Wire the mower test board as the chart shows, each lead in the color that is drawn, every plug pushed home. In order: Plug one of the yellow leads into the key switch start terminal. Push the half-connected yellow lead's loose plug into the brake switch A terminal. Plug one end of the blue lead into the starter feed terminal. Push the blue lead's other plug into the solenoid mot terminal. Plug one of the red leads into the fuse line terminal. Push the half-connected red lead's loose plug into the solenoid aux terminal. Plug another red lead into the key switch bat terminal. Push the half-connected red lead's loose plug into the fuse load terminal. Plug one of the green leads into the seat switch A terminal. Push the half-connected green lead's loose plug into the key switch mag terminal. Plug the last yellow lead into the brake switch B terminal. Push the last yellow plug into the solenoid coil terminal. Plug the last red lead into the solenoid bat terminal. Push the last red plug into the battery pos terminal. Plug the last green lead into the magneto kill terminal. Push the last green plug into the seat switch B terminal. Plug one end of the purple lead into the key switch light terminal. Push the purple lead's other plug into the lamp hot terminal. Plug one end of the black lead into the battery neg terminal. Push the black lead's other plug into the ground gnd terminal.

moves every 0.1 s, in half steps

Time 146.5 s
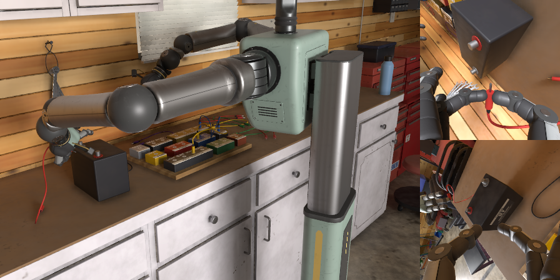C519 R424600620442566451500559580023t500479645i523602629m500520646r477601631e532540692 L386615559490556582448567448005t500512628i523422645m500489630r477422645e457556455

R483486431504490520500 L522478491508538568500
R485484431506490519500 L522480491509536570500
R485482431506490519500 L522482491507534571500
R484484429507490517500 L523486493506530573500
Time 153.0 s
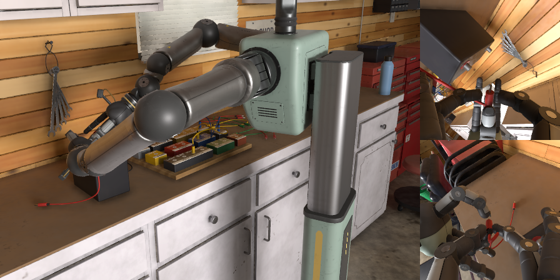C519 R404607553427562470475517595005t500487644i523582643m500510647r477588641e494537638 L398611553475517595436423497021t500520629i523402634m500482631r477398629e471556444

Ri500498501 L505496496i500498498
L506496493
R504496500 L506496489i500498498
R504484498498500501500 L507494486i500497497
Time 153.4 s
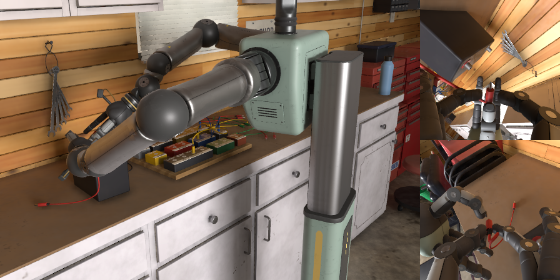C519 R404606553427561469475517595005t500487644i523581644m500510647r477588641e494537638 L399610551475517595436423497021t500520629i523404635m500482631r477398629e472556443

R501468493497498503500 L507494484
R499446487493494505500 L508494484
R496426480491490506500 L509492479i500495496
R493408473490488508500t500522489i500499500m500468480r500501499 L511488478
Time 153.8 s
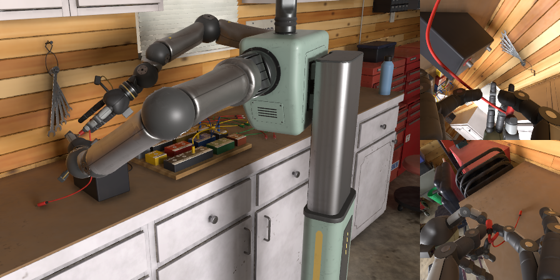C519 R403593549427557463469521593005t500487644i523581644m500510647r477587641e495533639 L400609547475517595436423497021t500520629i523404635m500482631r477398629e475555441

R492396469487486510500t500521490m500469482 L510486477
R489392463485484511500i500499500m500469481 L508486477i500496496
R488394460484482513500i500498501 L508488482501502502500i500496497
R486398454483480516500 L505492487
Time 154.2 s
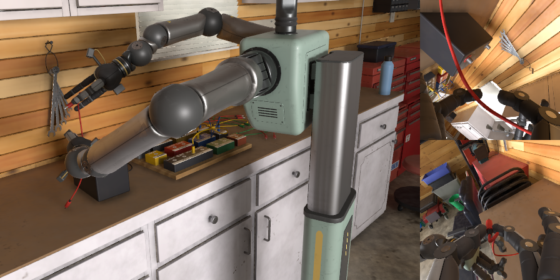C519 R400570540428546448456528585005t500487645i523579645m500510647r477584643e497527640 L401607542476516596437423497021t500520629i523400631m500482631r477398629e479553439

R482406451481478516500t500522489m500467480 L505494491
R483420448479478517500t500523488m500466478
R486438454480480515500t500524487m500465477
R489456463484484513500
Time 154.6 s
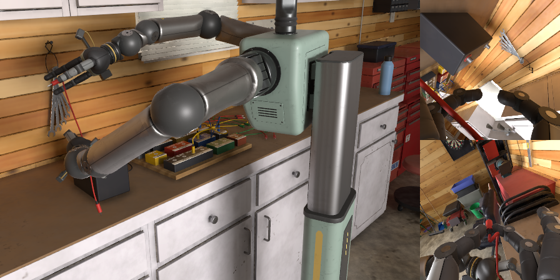C519 R395554529433529432440533573005t500487644i523578645m500510647r477584643e495529637 L401607541476516596437423497021t500520629i523398629m500482631r477398629e480552439

R495474476489490509500
R499488487493494505500
hold
hold
